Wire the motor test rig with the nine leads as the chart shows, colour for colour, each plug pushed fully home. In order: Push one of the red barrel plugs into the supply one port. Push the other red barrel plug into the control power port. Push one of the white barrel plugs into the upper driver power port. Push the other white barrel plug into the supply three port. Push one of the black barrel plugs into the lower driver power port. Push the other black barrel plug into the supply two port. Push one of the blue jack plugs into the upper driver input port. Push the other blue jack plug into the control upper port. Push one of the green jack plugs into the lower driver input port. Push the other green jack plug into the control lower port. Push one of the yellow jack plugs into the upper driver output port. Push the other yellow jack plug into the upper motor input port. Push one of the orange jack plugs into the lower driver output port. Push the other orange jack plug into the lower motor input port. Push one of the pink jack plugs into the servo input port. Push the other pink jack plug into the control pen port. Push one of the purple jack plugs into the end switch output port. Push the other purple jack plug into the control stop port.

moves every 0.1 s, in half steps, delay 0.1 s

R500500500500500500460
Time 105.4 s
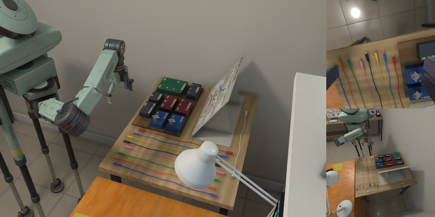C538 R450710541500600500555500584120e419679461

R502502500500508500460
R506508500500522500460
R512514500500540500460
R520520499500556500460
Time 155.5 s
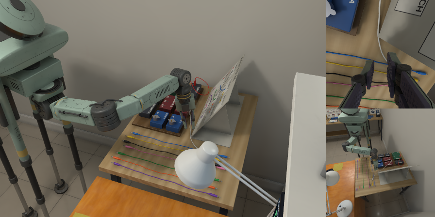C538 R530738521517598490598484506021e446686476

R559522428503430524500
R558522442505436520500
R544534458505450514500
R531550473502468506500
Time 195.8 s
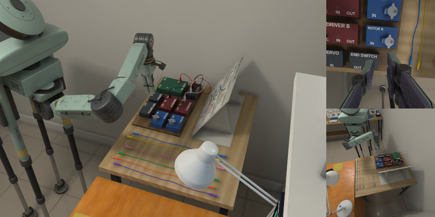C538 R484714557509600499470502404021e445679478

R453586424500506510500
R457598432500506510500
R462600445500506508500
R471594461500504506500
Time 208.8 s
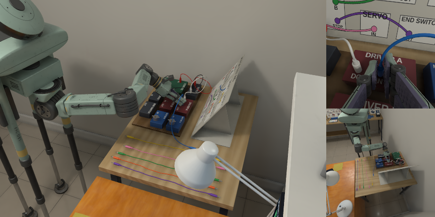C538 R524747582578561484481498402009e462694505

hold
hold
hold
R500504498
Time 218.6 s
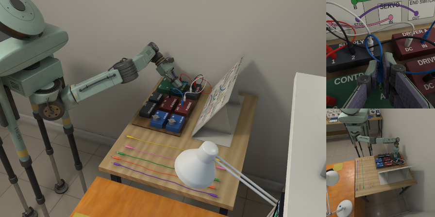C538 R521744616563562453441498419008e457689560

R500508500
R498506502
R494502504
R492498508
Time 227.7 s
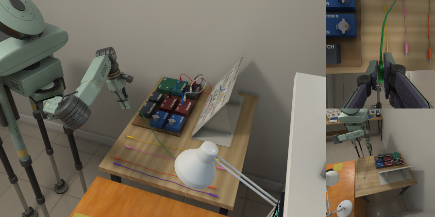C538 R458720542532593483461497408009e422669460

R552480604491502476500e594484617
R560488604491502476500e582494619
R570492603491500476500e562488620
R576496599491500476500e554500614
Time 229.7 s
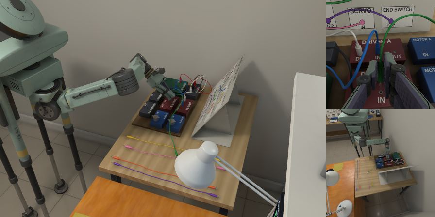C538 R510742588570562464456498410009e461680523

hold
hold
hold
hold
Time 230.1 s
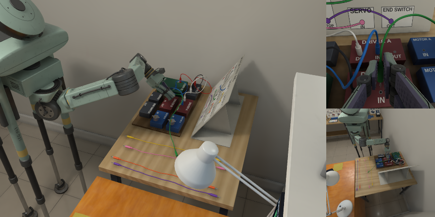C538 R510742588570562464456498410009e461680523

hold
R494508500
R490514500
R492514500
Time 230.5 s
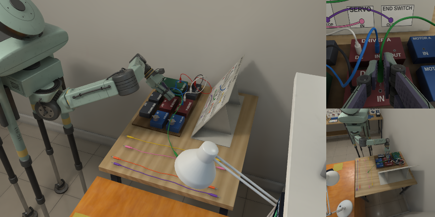C538 R509743588570562464456498410009e461680523

R496510502
R498506502
R500506500
R496502502
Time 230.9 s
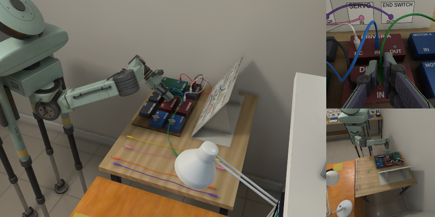C538 R509745588570561464456498410009e461681524

R492500504
R490498504
R488498504
R490500504
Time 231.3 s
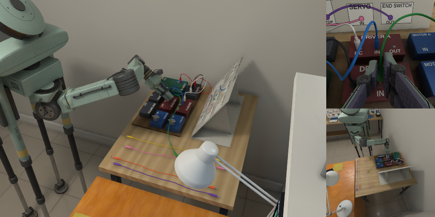C538 R508744588571561464456498410009e461681524

hold
R496504502
R496504502
hold
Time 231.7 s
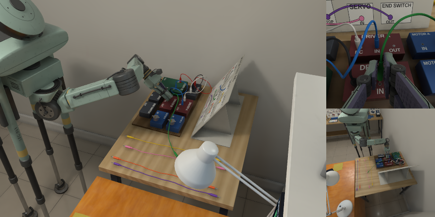C538 R507744589571561464455498410009e461680525

R490502504
R486502507
R484504509
R484506509
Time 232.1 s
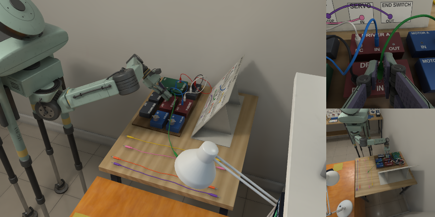C538 R506744589571561464456498410009e461680525

R490508506
R496512504
R498512502
R498514502
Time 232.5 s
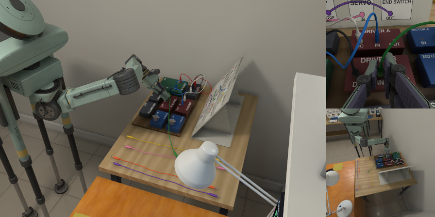C538 R504745590570561464455498410009e461681526

R500518500
R500520500
R500518500
hold
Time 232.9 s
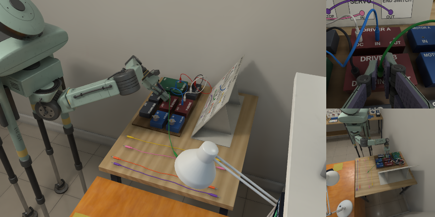C538 R504746590571561464456498410009e462682527

hold
R500510500
R500506500500500504515
R500504500500500502512
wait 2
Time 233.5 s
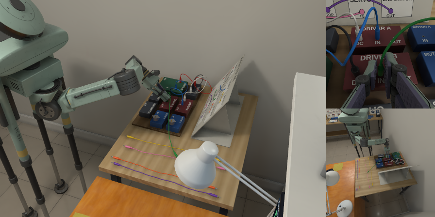C538 R504747591570561464456498410014e462682527

hold
hold
R482486509500500502500
R463468519500498504500
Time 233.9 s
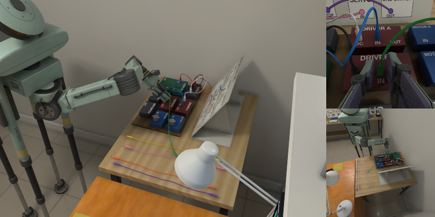C538 R504747591570561464455498411021e462682527

R453446524501494514500
R453432520501490530500
R454422512504480550500
R458416504504468564500
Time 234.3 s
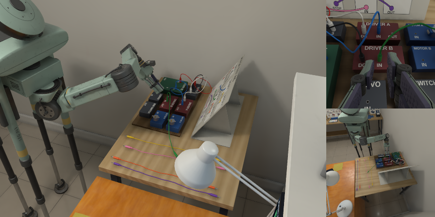C538 R493734595561572469462492408021e460677526

R467422483502456566500
R480436459500446560500
R497458428496436552500e497530412
R512484403494430542500e494542404
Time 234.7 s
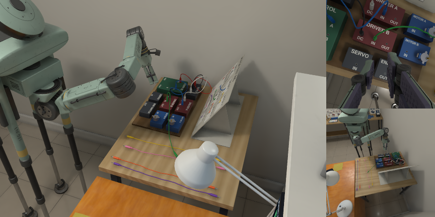C538 R487718589530594485504483401021e457674512

R530506391493430528500e480530401
R540516380493430520500e466514399
R542520382493430516500e467522411
R542520388493432514500e465516425
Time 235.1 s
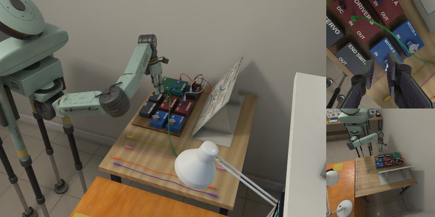C538 R494720565516598492556484419021e453680490

R542522386492430512500e459510429
R536522387494430512500e460512435
R536526385496430512500e458506442
R538532385498430512500e462516447
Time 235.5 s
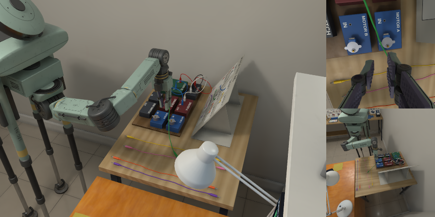C538 R502725540509599495591489460021e445684474

R534540389498430510500e474540455
R530550393498428510500e475534461
R526558399500432508500e473518467
R521560413500440506500e479524473
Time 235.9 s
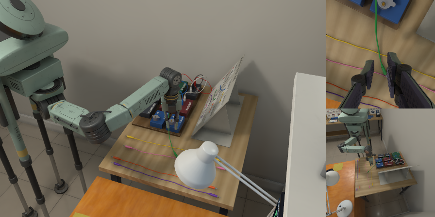C538 R510734515503600498599497512021e438690464

R514564437500456504500
R507566466500474502500
R501562484500486500500
R498554492
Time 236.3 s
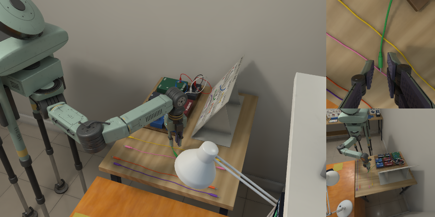C538 R512749503500600500592500539021e435697459

R498532498
hold
hold
hold
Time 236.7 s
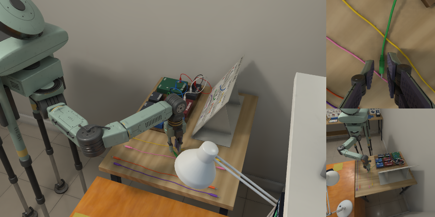C538 R512754503500600500591500540021e434701458

R504512504500502500500
R506526506
R504532506500502502500
R500526502
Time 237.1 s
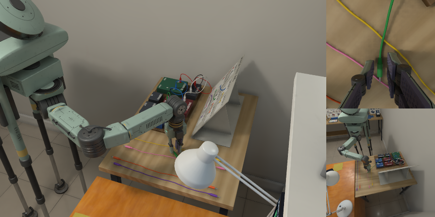C538 R513758504500600500592500539021e435702458

R500514500
hold
hold
R500500500500500498479
hold
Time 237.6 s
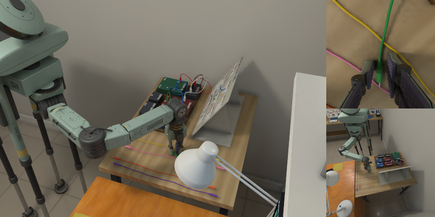C538 R513761504499600500592501539021e435704459

R500500500500500500500
hold
R500500502
hold
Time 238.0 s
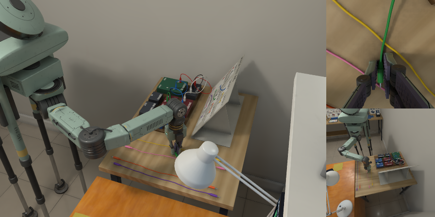C538 R513761504500600500592500539009e435704458

hold
hold
R500470508500502500500
R501440522500506498500
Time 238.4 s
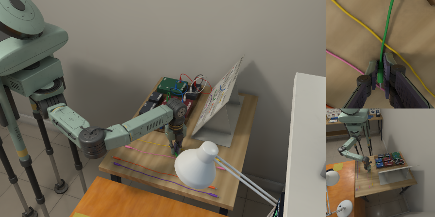C538 R513760504500600500592500539009e435704458

R500422544498518492500
R498416564496534488500
R499410578495546484500
R501410588497552480500
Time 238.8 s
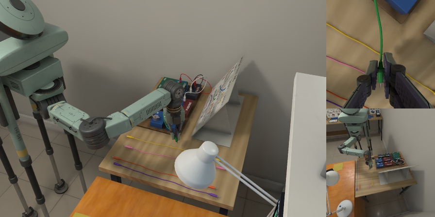C538 R513743515507600497598494521009e437695462

R497416592499554478500
R494420596501556476500
R490430602505556474500
R490440610507556472500
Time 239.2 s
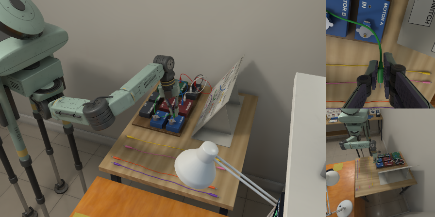C538 R512724536521597490595477481009e441681471

R486456615509556472500e537478569
R480470615511554472500e541494573
R472486621513554472500e537486583
R469492625513552472500
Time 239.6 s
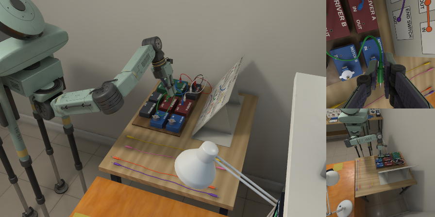C538 R508716561537592485572461442009e448674486

R471498625515548471500e532488603
R472500621519546469500e536512607
R471502623521546469500e530512615
R469502625521546467500e517502623
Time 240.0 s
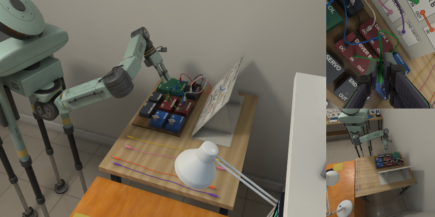C538 R501715589550584479537458417009e456672509

R474502621525546465500
R486506615529548461500
R508524600534550457500
R527544583536548457500e494528596
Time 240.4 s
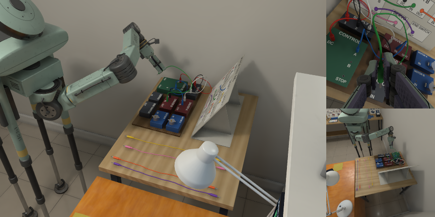C538 R497716614563573474494471405009e457672537

R548558542531538463500e500532556
R558564506523524473500
R554566488515512485500
R544564486508506494500
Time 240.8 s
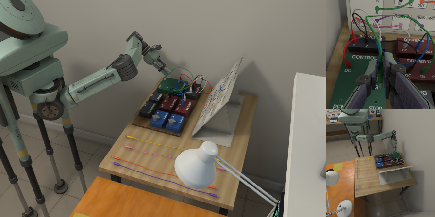C538 R507729622572562470465495406009e457679551

R532558489
R520548489
R512530492
hold
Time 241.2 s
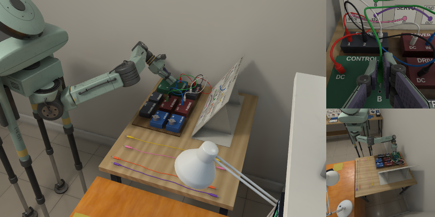C538 R513740620573562470463498407009e460686550

hold
hold
R496512502
R494522504
R494522504
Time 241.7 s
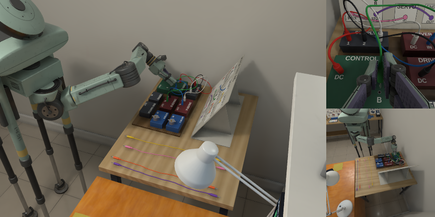C538 R513742620573562470464498407009e460687550

R496514502
R498508502
R498508500
R494506502
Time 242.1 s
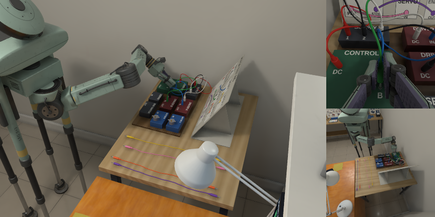C538 R512745621573561470464498407009e460689551

R490504504
R486502507
R482502509
hold
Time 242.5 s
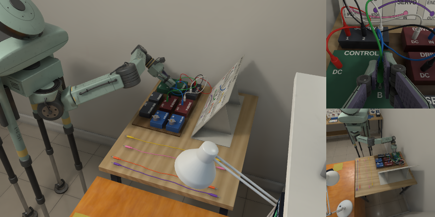C538 R512744621574560469463498407009e460689551

hold
R494506504
hold
R494506504
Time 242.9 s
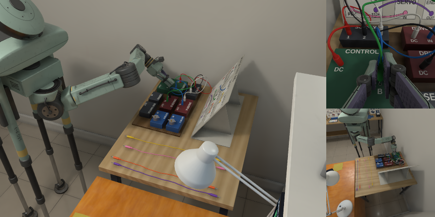C538 R510744621574560470463498407009e460689552

R490506506
R486506509
R484508511
R486508509
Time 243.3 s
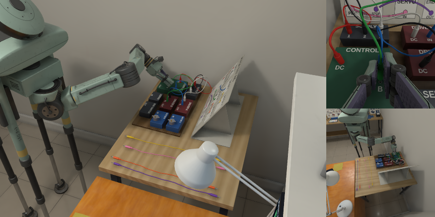C538 R509744622573561470463498407009e460689552

R490512504
R496512502
R498514502
R500518502
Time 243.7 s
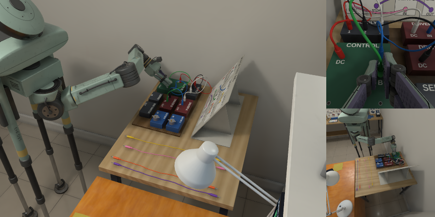C538 R507745623573561470463498407009e460689553

R502522502
R502522502
R502520502
hold
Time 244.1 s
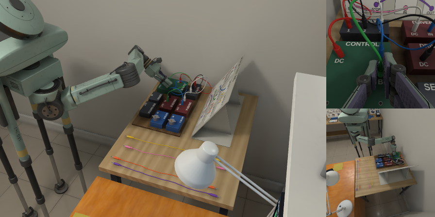C538 R507746623573561469463498407009e460690553

hold
hold
R502510502
R500506502502500502514
R500506502502500502512
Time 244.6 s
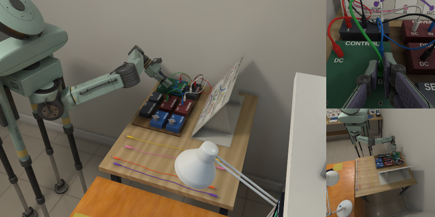C538 R507747623573561469463497407009e460690553

hold
hold
hold
hold
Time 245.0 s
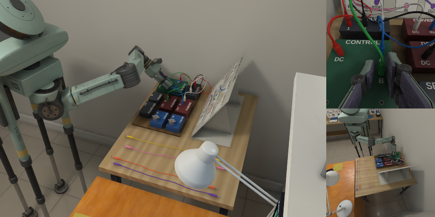C538 R507747623573561470463498407021e460691553

R484486505
R464470511500500502500
R451450518502500508500
R445436520507500518500
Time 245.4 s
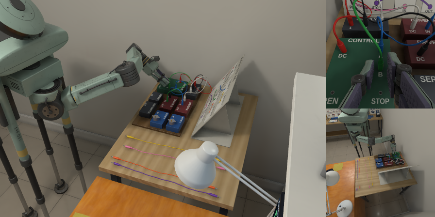C538 R502743625572563470464498407021e460689554

R439424518511500530500
R432412515515500539500
R430410505518502543500
R428410495518502545500
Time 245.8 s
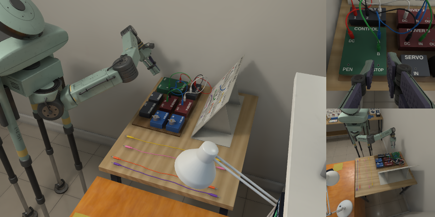C538 R488725628555580478464498407021e458682552

R435418466518500543500
R442426436515500539500e501462420
R457446408511502532500e500464396
R470468389509502524500e506490384
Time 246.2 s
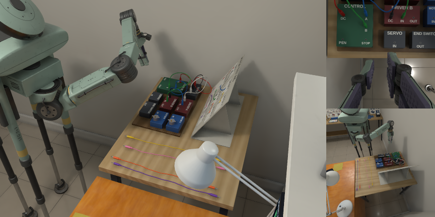C538 R474708619529595489465500406021e458675541

R484486381507500518500
R491494376505500514500e487494372
R494500380502500512500e475490377
R494504382500502510500e476508387
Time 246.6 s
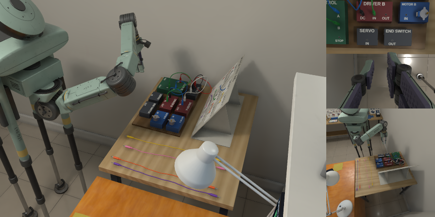C538 R471705593518598494465501406021e457673514

R496514380500502510500e470518385
R494522380500500508500e454510382
R492532384502500508500e450520388
R490542388502502510500e438516392
